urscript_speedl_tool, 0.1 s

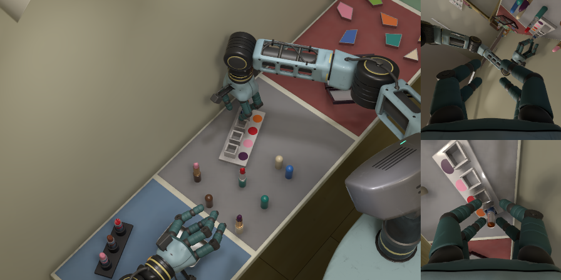R 24 1436 1000, 1 100 0, -68 0 73, 28, tips 19 -22 131, 19 22 131, -19 17 131, -19 -17 130. L -51 1308 626, 67 0 74, -62 55 56, 31, tips 19 24 131, 19 -24 131, -19 -24 131, -19 24 131. Base. Camera 2288, -3 85 53, 100 4 0

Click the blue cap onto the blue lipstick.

speedl(in_tool([0.008, -0.047, -0.124, 0.00, 0.00, -0.22]), a=5) # right
rq_move(190) # right
set_thumb([0.000, 0.000, 0.000]) # right
set_index([0.000, 0.000, 0.000]) # right
set_middle([0.000, 0.014, 0.005]) # right
set_ring([0.000, -0.017, 0.005]) # right
speedl(in_tool([-0.002, -0.027, 0.000, 0.03, -0.04, -1.33]), a=5) # left
rq_move(184) # left
set_thumb([0.000, 0.000, 0.000]) # left
set_index([0.000, 0.000, 0.000]) # left
set_middle([0.000, 0.000, 0.000]) # left
set_ring([0.000, 0.000, 0.000]) # left
set_base([0.000, 0.000, 0.00])
